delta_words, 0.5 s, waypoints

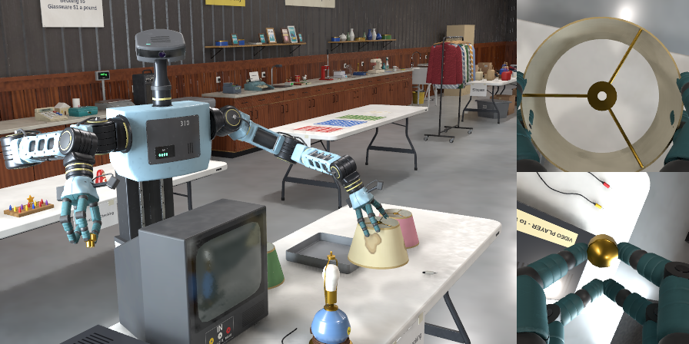R -394 417 1251, 11 86 -50, -14 -49 -86, 20, tips 19 -18 130, 19 18 131, -19 6 127, -19 -5 127. L 377 611 1890, 48 85 -21, -39 0 -92, 112, tips 19 71 128, 19 -73 127, -19 -75 126, -19 74 126. Base. Camera 857, 0 22 98, 100 2 0

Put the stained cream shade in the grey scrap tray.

R right 0 close 14t500514495i500476489m500489495r500511494 L right 32 down 48 away 60 ccw 7t500482506i500526507m500531509r500473508 B500500499
